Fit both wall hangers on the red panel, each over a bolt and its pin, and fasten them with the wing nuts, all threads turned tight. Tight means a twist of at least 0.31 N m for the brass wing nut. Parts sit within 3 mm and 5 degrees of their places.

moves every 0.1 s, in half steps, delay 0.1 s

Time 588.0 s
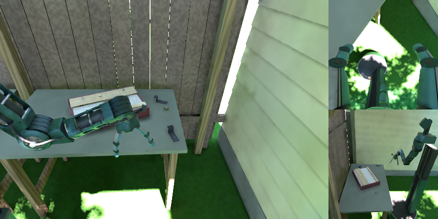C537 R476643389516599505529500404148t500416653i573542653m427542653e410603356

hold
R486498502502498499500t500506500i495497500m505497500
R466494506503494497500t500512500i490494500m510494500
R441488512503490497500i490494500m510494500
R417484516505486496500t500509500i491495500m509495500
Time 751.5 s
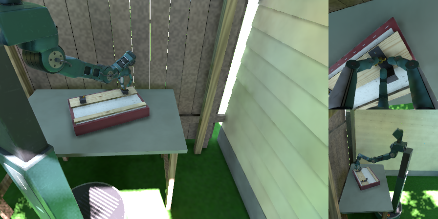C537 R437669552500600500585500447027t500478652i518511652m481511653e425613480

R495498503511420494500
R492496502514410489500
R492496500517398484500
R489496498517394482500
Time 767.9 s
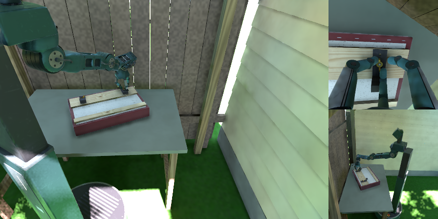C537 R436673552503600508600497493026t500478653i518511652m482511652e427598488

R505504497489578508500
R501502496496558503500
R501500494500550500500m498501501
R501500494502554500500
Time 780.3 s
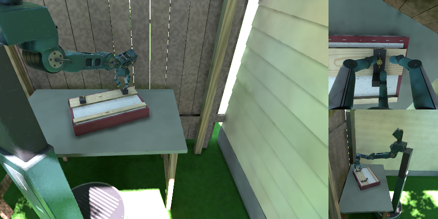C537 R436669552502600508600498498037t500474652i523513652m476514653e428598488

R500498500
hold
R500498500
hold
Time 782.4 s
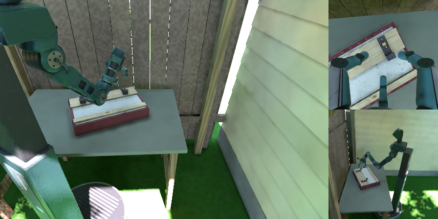C537 R431648534509594532586509450080t500452653i542524652m459524652e418636459

hold
R500502500500500500500
R500500500
hold
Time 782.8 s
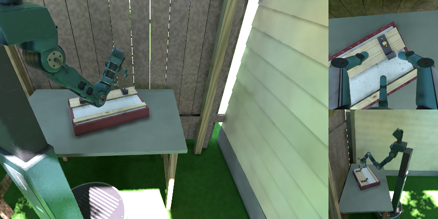C537 R431649533510594533586509450080t500452653i542524652m459524652e418636458

hold
hold
hold
hold
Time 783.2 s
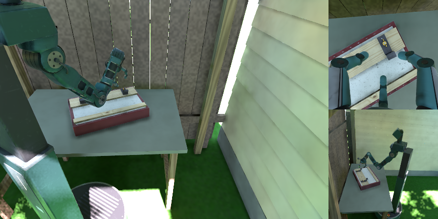C537 R431649533510594533586509450080t500452653i542524652m459524652e418636458

hold
hold
hold
hold
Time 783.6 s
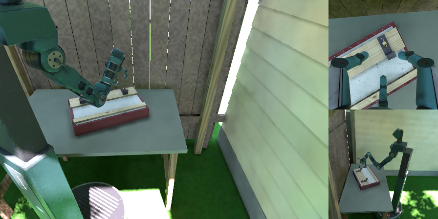C537 R431649533510594533586509450080t500452653i542524652m459524652e418636458

done
